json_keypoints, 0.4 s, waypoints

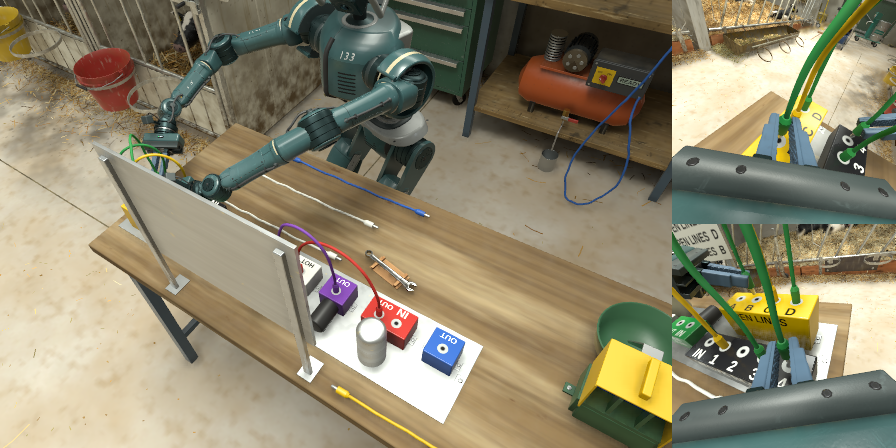R 679 -147 928, 61 69 -39, 75 -66 0, 14. L 741 11 962, 68 -63 -38, -68 -74 0, 14. Base. Camera 823 1042 1889, -34 -55 -76, -81 59 -6
{"right": {"points": [605.4, -230.0, 974.4, 665.8, -136.0, 927.6, 691.5, -158.7, 927.7]}, "left": {"points": [659.7, 86.7, 1007.1, 729.7, -1.2, 961.6, 753.0, 24.1, 961.6]}, "base": [0.0, 0.0, 0.000]}

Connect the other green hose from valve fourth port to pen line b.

{"right": {"points": [603.5, -229.7, 960.7, 669.7, -139.9, 915.4, 684.7, -153.2, 915.4]}, "left": {"points": [658.0, 84.9, 994.7, 733.7, 2.5, 950.2, 747.4, 17.6, 950.1]}}
